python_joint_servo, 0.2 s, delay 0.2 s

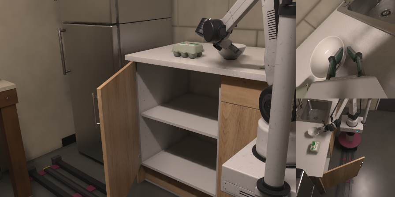R joints 29 14 126 -58 80 105, 442 -461 436, -25 -81 -53, -83 46 -31, 12. Torso joints 126. Camera -282 979 724, 65 -69 -32, -74 -67 -4
arm.servo_j([0.499, 0.243, 2.203, -1.009, 1.405, 1.835])
arm.gripper.move(0.012)
torso.move(0.126)

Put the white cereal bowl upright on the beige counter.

arm.servo_j([0.500, 0.243, 2.201, -1.007, 1.404, 1.830])
arm.gripper.move(0.040)
